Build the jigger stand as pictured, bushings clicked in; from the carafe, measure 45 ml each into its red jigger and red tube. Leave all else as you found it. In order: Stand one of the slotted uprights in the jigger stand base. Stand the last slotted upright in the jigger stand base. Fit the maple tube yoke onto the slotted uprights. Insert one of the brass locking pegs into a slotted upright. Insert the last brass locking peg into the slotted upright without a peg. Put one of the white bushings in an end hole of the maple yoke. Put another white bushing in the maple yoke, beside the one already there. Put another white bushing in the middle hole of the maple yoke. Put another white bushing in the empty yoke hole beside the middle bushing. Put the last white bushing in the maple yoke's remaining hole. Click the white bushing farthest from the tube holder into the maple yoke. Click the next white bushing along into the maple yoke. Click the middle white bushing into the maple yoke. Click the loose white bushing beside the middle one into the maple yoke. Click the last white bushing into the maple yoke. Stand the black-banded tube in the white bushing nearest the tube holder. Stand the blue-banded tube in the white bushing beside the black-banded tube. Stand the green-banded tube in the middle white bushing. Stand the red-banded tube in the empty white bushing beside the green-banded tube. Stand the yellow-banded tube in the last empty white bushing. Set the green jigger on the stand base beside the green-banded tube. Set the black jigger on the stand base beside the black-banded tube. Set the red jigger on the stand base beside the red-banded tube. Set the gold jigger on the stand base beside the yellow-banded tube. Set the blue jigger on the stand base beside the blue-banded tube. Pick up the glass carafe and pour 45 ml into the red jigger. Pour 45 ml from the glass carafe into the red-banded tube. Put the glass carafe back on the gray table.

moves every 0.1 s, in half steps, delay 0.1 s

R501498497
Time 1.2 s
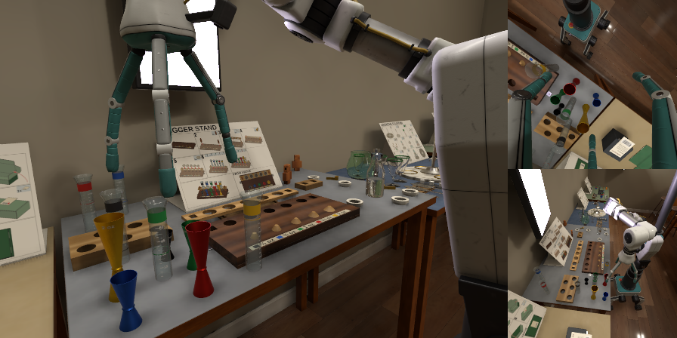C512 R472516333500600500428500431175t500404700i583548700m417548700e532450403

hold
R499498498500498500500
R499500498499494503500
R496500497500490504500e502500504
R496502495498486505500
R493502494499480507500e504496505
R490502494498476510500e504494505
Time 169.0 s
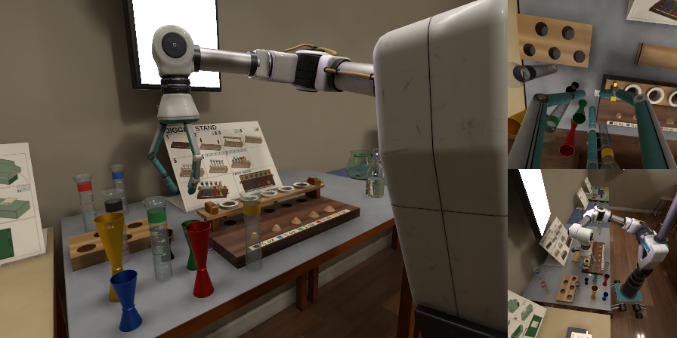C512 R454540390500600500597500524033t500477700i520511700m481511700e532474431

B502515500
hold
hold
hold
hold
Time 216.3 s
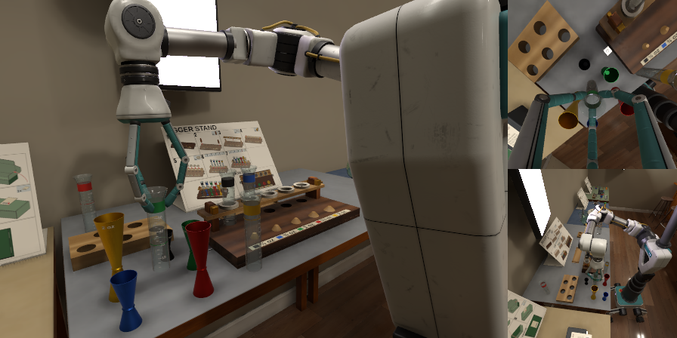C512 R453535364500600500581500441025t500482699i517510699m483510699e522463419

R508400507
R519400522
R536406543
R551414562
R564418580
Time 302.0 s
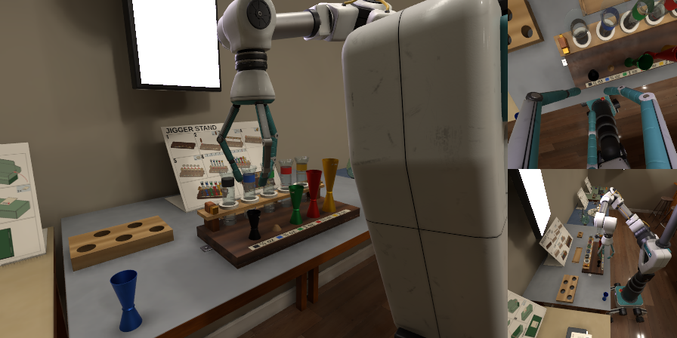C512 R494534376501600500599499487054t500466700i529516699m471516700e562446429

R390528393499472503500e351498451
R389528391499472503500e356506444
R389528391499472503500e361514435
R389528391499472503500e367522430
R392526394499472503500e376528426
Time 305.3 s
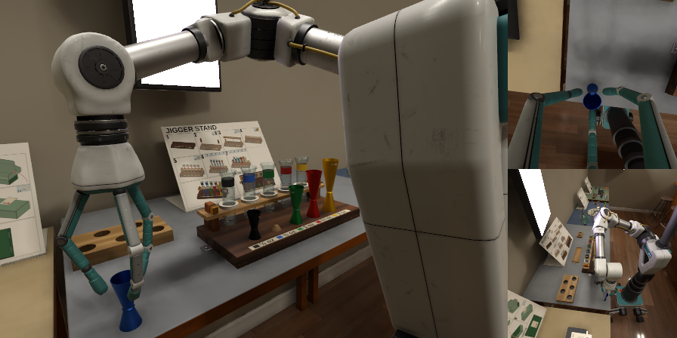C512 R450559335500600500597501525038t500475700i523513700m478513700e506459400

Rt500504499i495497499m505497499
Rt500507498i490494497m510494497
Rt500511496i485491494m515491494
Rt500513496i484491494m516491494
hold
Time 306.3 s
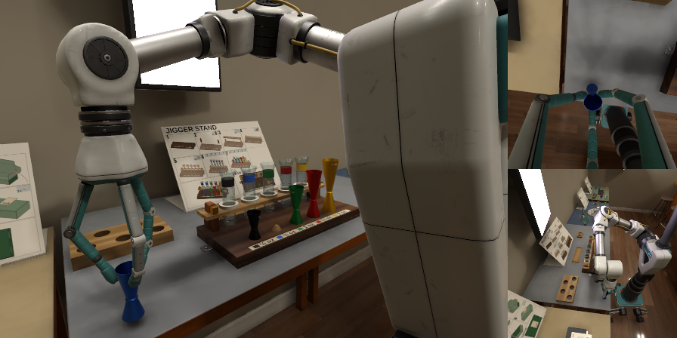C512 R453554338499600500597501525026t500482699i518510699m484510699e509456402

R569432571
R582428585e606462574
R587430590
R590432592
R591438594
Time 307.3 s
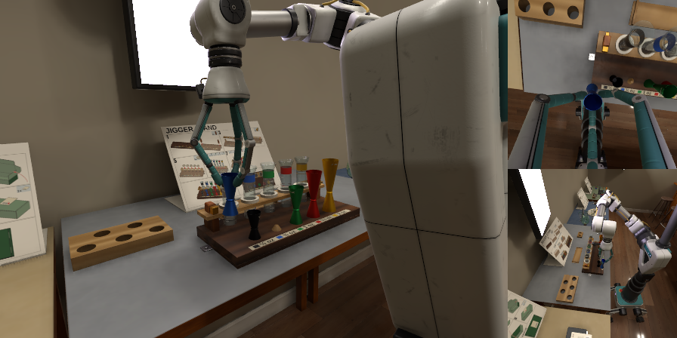C512 R490531379499600499597501524026t500482699i518510699m484510699e562451431

R596502601
R586516588
R572536572
R548554550i484492495m514490495
R530564530
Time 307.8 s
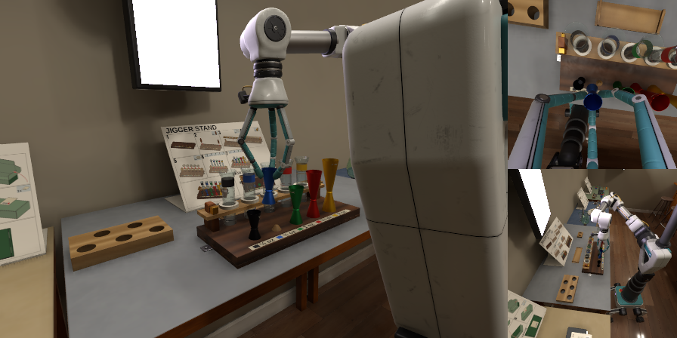C512 R508537398499600499597501524026t500482699i517510699m484510699e588462438

R513560514e519528508
R504548503
R501528497
R500514496
hold
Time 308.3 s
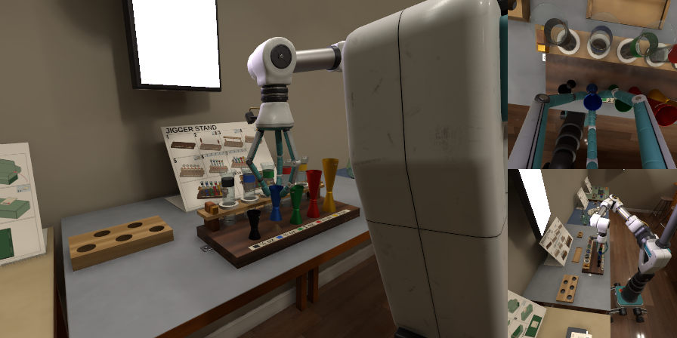C512 R510547400500600500597500525026t500482699i517510699m483509699e589465439

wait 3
Rt500510497m515491494
hold
hold
R498502496499500498500
R498508496500500496500
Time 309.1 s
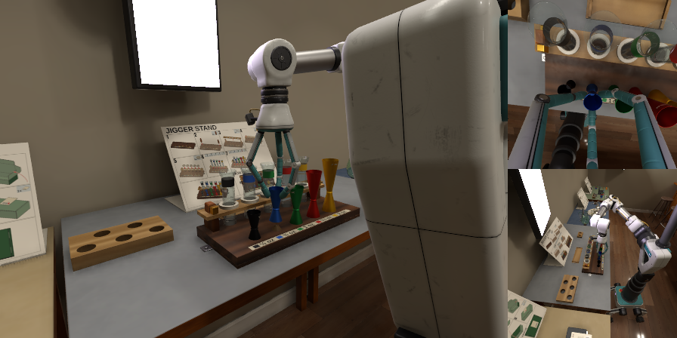C512 R510547400500600500597500525026t500481699i517510699m483509699e589465439

R498516496501500493500
R496520497
R498522496
R498520496501500497500
R500514496i485491494m515492494
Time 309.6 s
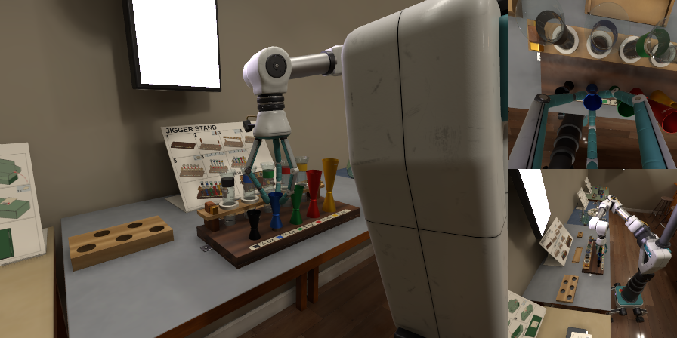C512 R510552400503600500597497524026t500481699i517510699m483509699e585467440

R498508496
hold
hold
R501498497
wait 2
Rt500505499i492496498m507495498
Rt500501500i500500501m500500501
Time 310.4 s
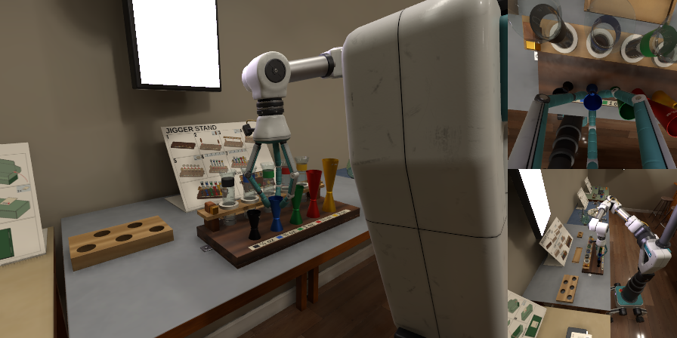C512 R510553400504600500597496524025t500481699i517509699m484510699e584467440

Rt500499500i501500500m499500500
Rt500498500i501501500m499501500
Rt500498500i501501499m499501499
Rt500497500i502501500m498501500
Rt500495500i504502500m495503500
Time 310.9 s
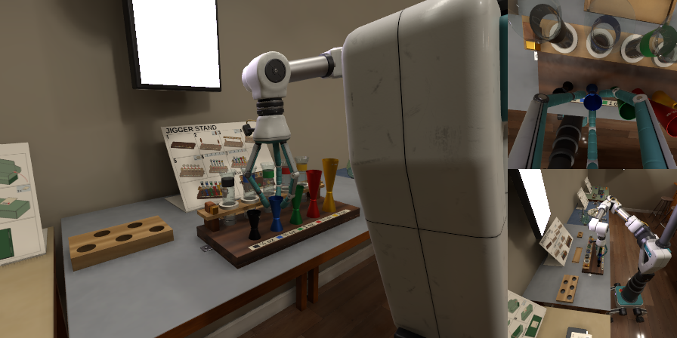C512 R510553400504600500597496524032t500478699i520511699m481511699e584467440

Rt500495500i504502500
Ri503502500
Rt500498500
R499494498
R499486498
R500472496
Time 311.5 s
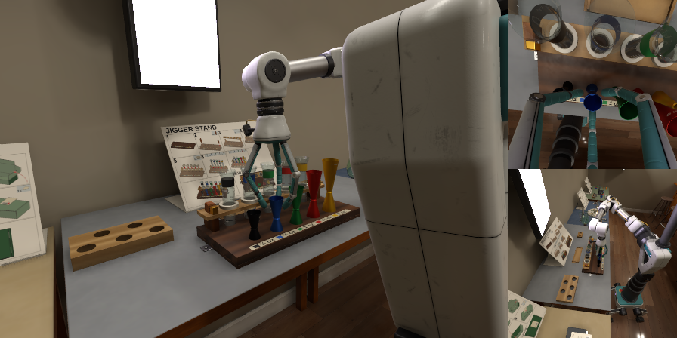C512 R510553400504600500597496524042t500472699i524513699m477514699e585467440

R500456496
R500442496
R499436498e515478491
R499442498e514480491
R499456498e512482492
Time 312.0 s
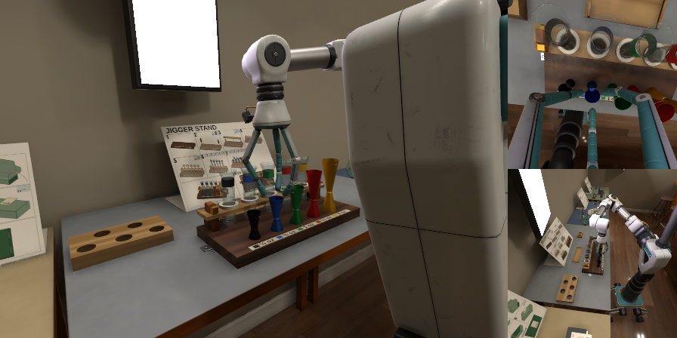C512 R509542400504600500597497524042t500472699i524513699m477514699e586462438

R500472496e507494497
hold
hold
hold
hold
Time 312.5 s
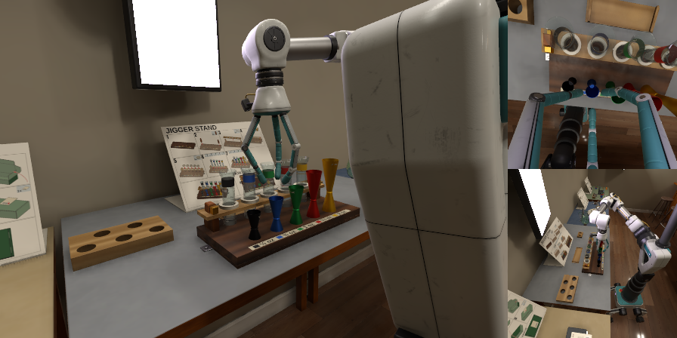C512 R510538400504600500597496524042t500472699i524513699m477514699e587461437

hold
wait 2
B496500500
B485500500
B470500500
B457500499
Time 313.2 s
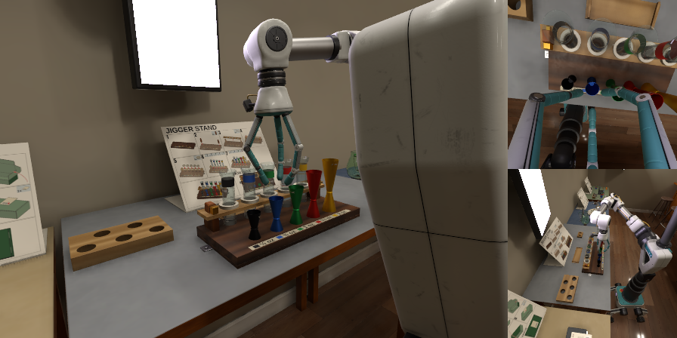C512 R513538395504600500597496524042t500472699i524513699m477514699e591461433

B448500499
B443501500
B445501500
B452500499
B463500499
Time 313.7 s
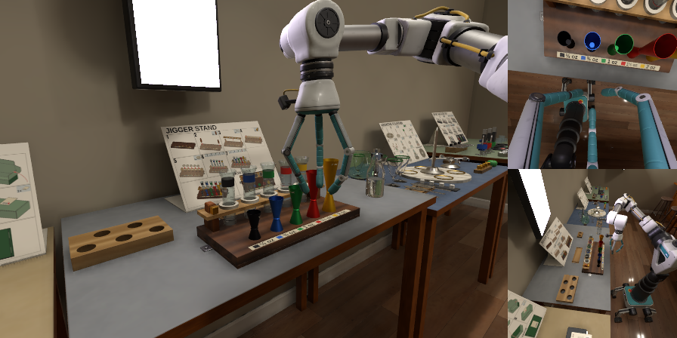C512 R533538375504600500597496524042t500472699i524513699m477514699e610461413

B478500500
hold
hold
hold
hold
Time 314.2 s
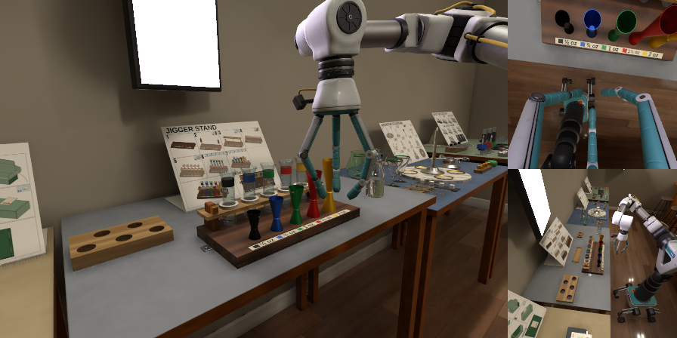C512 R537538371504600500597496524042t500472699i524513699m477514699e614461409

hold
hold
R510500506503498501500t500497500i502502500m497501500
R522502518506496504500t500492500i507505500m492504500
R543506539510492506500t500487500i512507500m488507500
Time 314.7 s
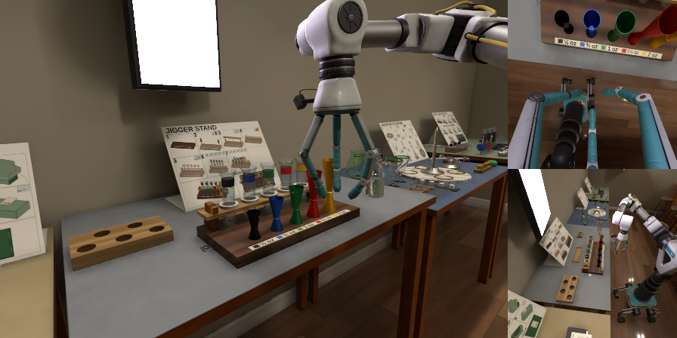C512 R538538373503600501597497525049t500469699i526515699m473515699e616462409

R561510559514488511500t500484500i514508500m486508500
R582516579518482514500t500483500i515508500m485509500
R596518590521480517500t500483500i515509500m485509500e667584469
R604520597523478516500t500484500i515509500m485509500e678596451
R605522599526478517500t500489500
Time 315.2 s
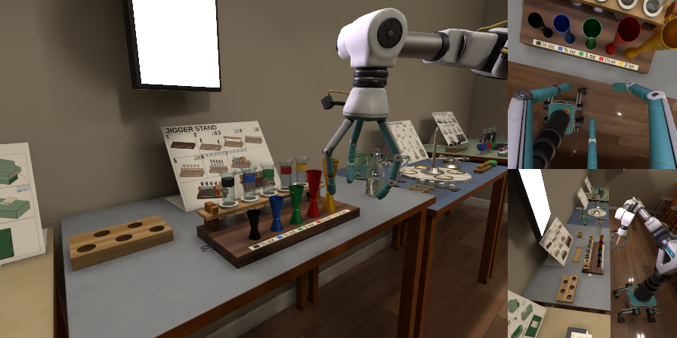C512 R555542391491599514593503537103t500441699i550529700m450529700e646476404

R603522600526478517500
R603524600526480517500i502501500
R604522601526480517500
R605522600525480515500e613648369
R605522600527478514500e591642361
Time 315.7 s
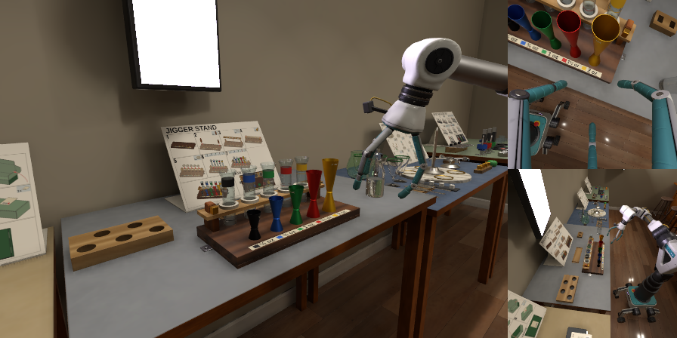C512 R577547415475592528585507553115t500436699i555532700m445532700e678506382

R604524601526478517500e564626365
R604524601526478517500e549610370
R606524602526478517500e532592385
R604524603527478516500e516580404
R604524603527480516500e504570425
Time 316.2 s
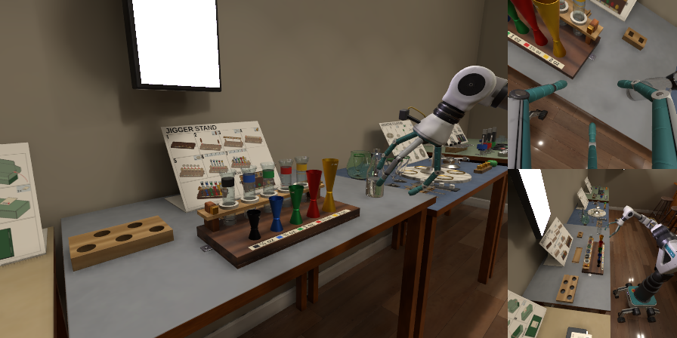C512 R598552439457582538573507568115t500436699i555532700m445532700e689529356

R604524603526480517500e497560446
R604524601526480517500e488552470
R597522596523480516500e484542490
R583518582522484514500e481534507
R561512562518488509500e484522512
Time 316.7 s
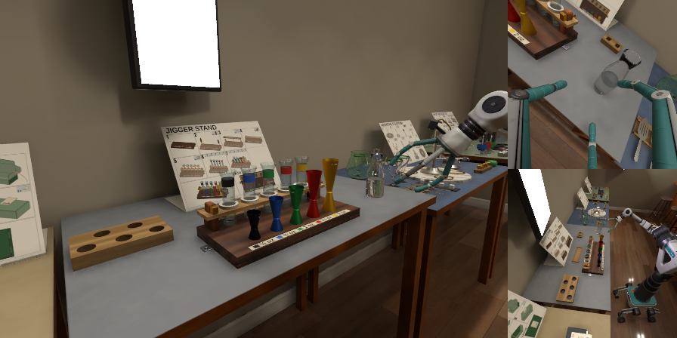C512 R619556461441568543562503579115t500436699i555532700m445532700e686540350

R541508540512492507500e488514512
R521502521e493508508
hold
hold
hold
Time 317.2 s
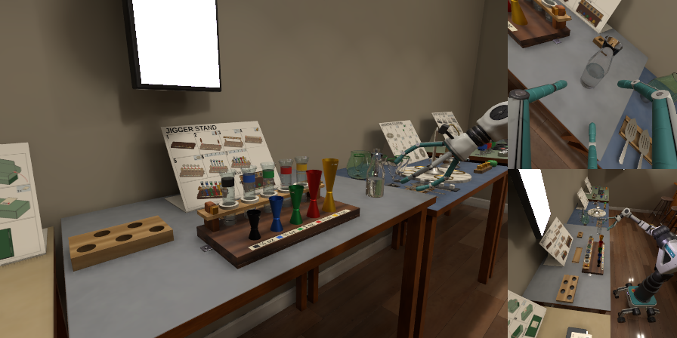C512 R624557467438564545559501581115t500436699i555532700m445532700e685542351

hold
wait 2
R493498499
R486502504
R474508510
R462512518
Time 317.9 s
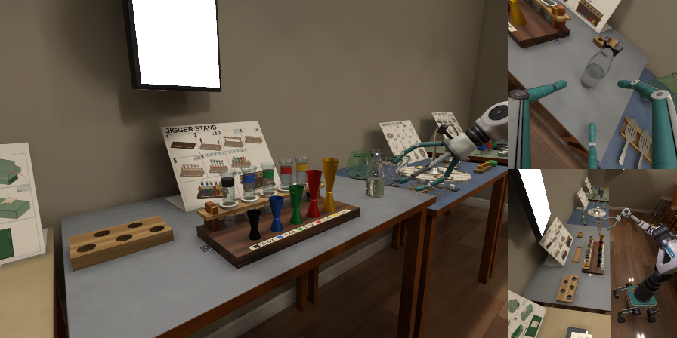C512 R623558468438564545559501581115t500436699i555532700m445532700e685541352

R450512526502500499500
R442512532e497472539
R442510536
R446508535
R455506530e496468537
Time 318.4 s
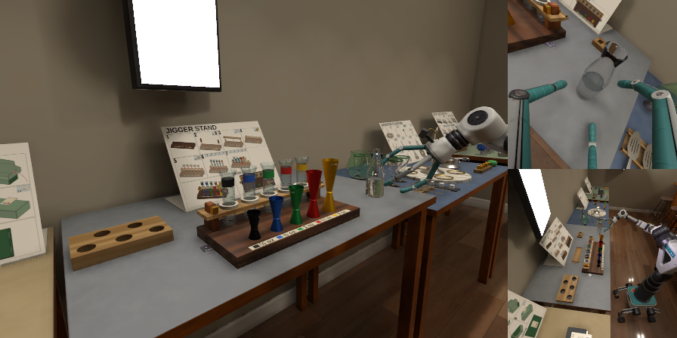C512 R612561474438565545558500581115t500436699i555532700m445532700e684536360

R465502523e499464531
R476500514
R486496507
hold
hold
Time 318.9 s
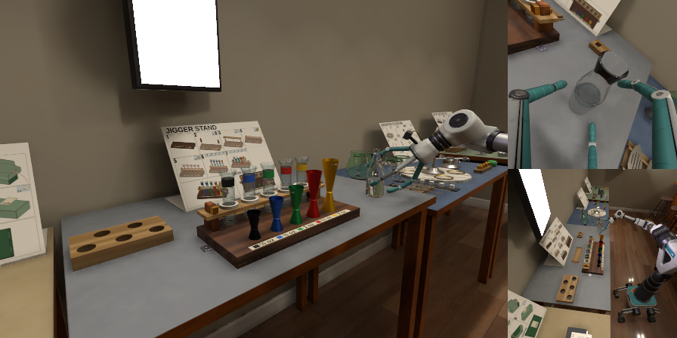C512 R605562479438564545559500581115t500436699i555532700m445532700e684531364

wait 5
R500496496
hold
hold
Rt500521500i478487500m522487500
Ri479488501m520488501
Rt500516500i478487500m522487500
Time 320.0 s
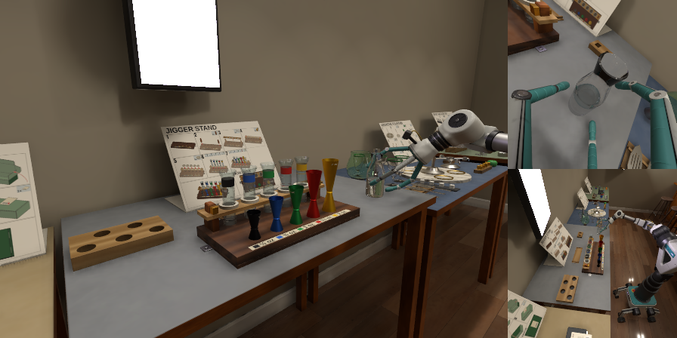C512 R605562479438564545559500581078t500453699i539522700m461522700e684531364

Rt500506500i481489499m519489499
Rt500506500i481489498m519489498
Rt500508500i482489498m518489498
Rt500510499i480488496m520488496
Rt500513498m517488496
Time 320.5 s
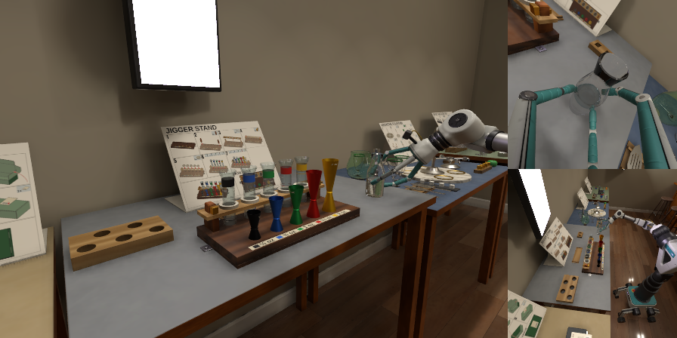C512 R605562479438564545559500581057t500454700i525514701m475516701e684531364

Rt500517498i482489495
Rt500520497i484490495m515488496
Rt500522497m514488497
hold
hold
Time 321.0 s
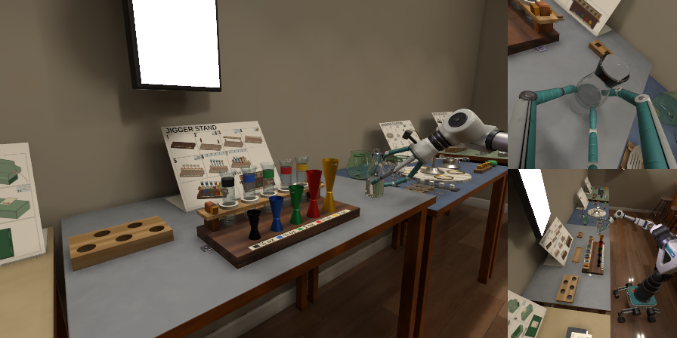C512 R605562479438565545559500581056t500456700i524516701m474517701e684530364

R500490496
R499478494
R497462484496502500500
R493446468491502500500
R489440443486504498500t500501500
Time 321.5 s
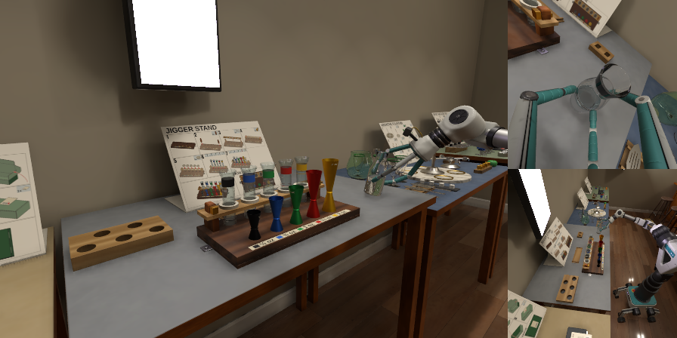C512 R605558477439566544559502581054t500457700i521518701m475516702e685528364

R485440423479506499500m513488496e512486488
R481446405475510499500t500503499i488486496e511490486
R479450395471510499500t500511498i491490497m511494497e511490486
R478456389468510498500t500518497i493491497m510495498e510486489
R478456389468510498500t500524496m509495498e510486489
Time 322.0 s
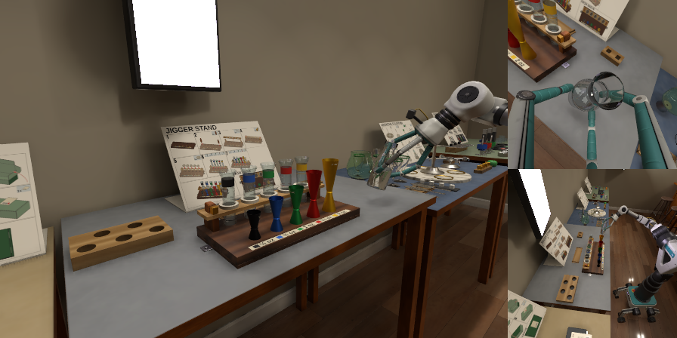C512 R601548457442574535565515575051t500452699i518513700m479512701e688525361

R478458389468510498500e506486495
R478458389467510496500e504486500
R476460389467510496500t500505501e504484503
R475458392468510498500t500507502e501484506
R470462395466510498500t500509502m508491497e502484508
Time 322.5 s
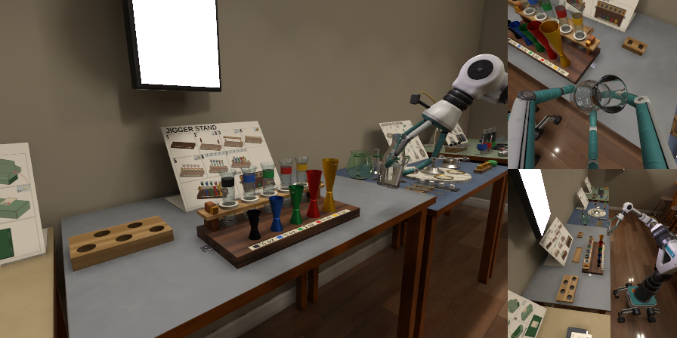C512 R597540432447582521571530564051t500452700i519514700m479512702e689522360

R463466403466510498500t500516501m511492497e496480520
R444474416466510498500t500521498m512492497e491470533
R426480429467510496500t500523496i491490497e481460553
R408488442467510496500
R397492451466510498500
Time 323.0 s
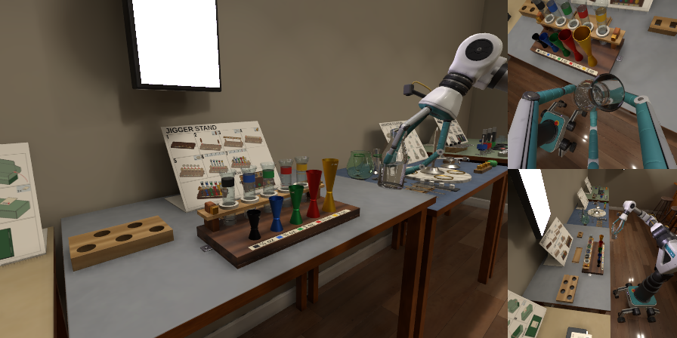C512 R584535414450587504577542548051t500457701i520517701m480516702e686515369

R391494457466510498500
R389494458466512498500
R389496458468512498500
R389496458468512498500
R392496459469512499500
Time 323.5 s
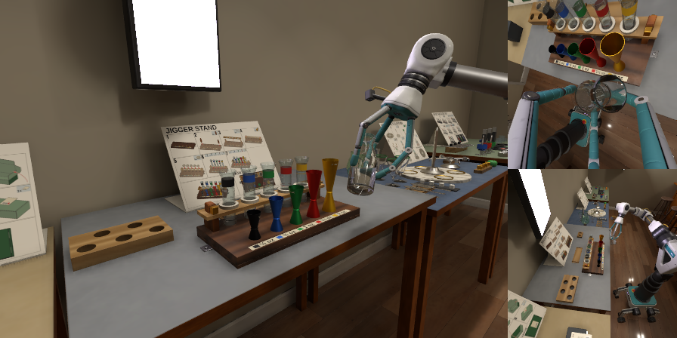C512 R560535403452587486582550530051t500457701i520517701m480516702e675500386

R392496459469512499500
R401498461471510499500
R413496466473508499500
R434496474480508501500e458476529
R456496481487506502500e475484518
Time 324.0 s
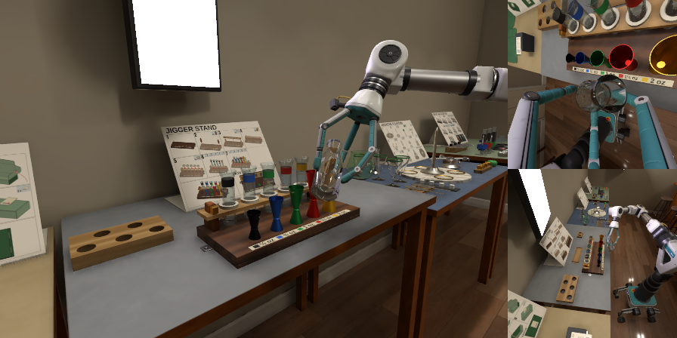C512 R539536395452583471584553512051t500457701i520517701m480516702e660491399

R479496488e491492509
Re499502503
R498496496498500501500
hold
hold
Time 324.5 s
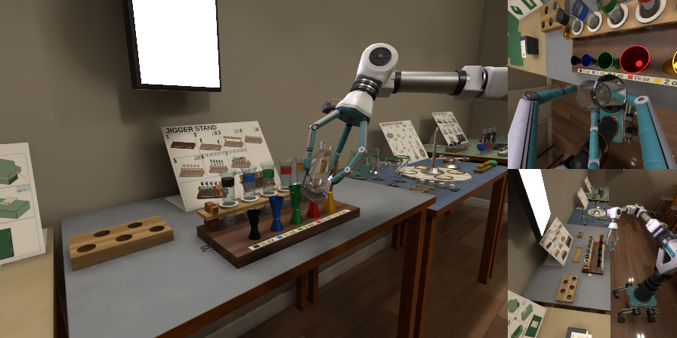C512 R536535394452582469584553509051t500457701i520517701m480517702e658490400

hold
hold
R499496498496500497500
R497496499495502494500
R494496501486502485500
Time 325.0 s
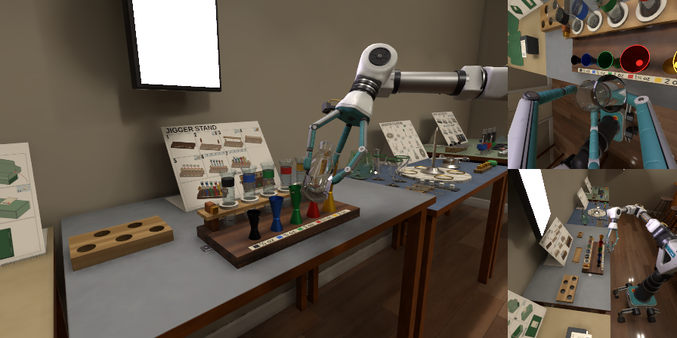C512 R536535394453582468585552508051t500457701i520517701m480517702e657490401

R492498502481502478500
R489500505473504471500
R487502506470504465500
R487502506467504463500
R487502506467504463500
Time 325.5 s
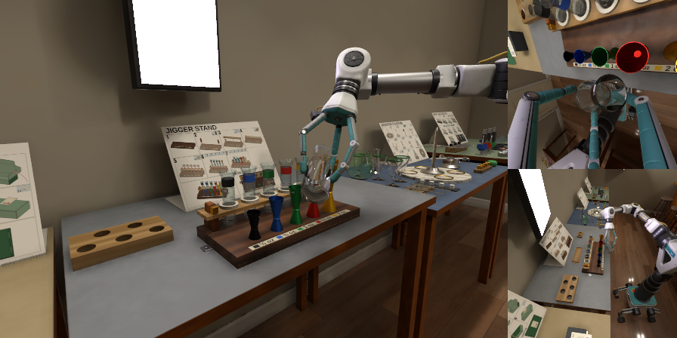C512 R535536394470583453594533498051t500457701i520517701m481516702e643485408

R489502505469504464500e425472524
R489502505474504468500
R493498503480504476500
R496500500486502485500
hold
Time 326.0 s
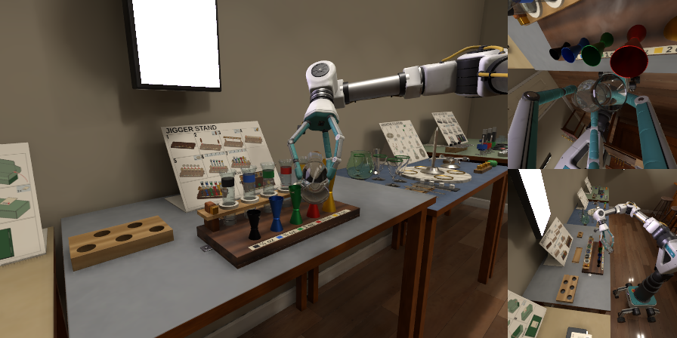C512 R534537395486577438599510491051t500457701i521517701m481516702e630481412

hold
R499496498
hold
hold
hold
